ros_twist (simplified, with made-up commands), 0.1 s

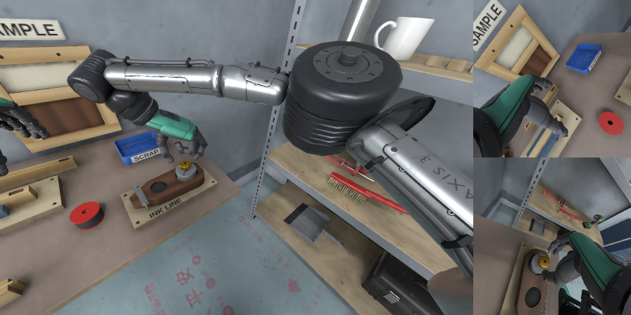R 571 5 106, -1 0 -100, 17 -99 0, 44, tips 15 17 124, 24 76 125, 6 76 125, -10 40 66, -21 39 60. L 575 300 157, 0 0 -100, -100 2 0, 96, tips 15 12 123, 21 -106 124, 4 -106 125, -13 -107 122, -28 -104 102. Base. Camera 214 -23 393, 73 -23 -64, -24 -97 7

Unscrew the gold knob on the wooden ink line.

right_twist: {linear: {x: 0.006, y: -0.005, z: -0.038}, angular: {x: 0.00, y: 0.00, z: 0.00}}
right_gripper: {position: 0.044}
right_thumb: {thumb_x: 0.000, thumb_y: 0.000, thumb_z: 0.000}
right_index: {index_x: 0.000, index_y: 0.000, index_z: 0.000}
right_middle: {middle_x: 0.000, middle_y: 0.000, middle_z: 0.000}
right_ring: {ring_x: 0.000, ring_y: 0.000, ring_z: 0.000}
right_little: {little_x: 0.000, little_y: 0.000, little_z: 0.000}
left_twist: {linear: {x: 0.000, y: 0.000, z: 0.000}, angular: {x: 0.00, y: 0.00, z: 0.00}}
left_gripper: {position: 0.096}
left_thumb: {thumb_x: 0.000, thumb_y: 0.000, thumb_z: 0.000}
left_index: {index_x: 0.000, index_y: 0.000, index_z: 0.000}
left_middle: {middle_x: 0.000, middle_y: 0.000, middle_z: 0.000}
left_ring: {ring_x: 0.000, ring_y: 0.000, ring_z: 0.000}
left_little: {little_x: 0.000, little_y: 0.000, little_z: 0.000}
cmd_vel: {linear: {x: 0.000, y: 0.000}, angular: {z: 0.00}}
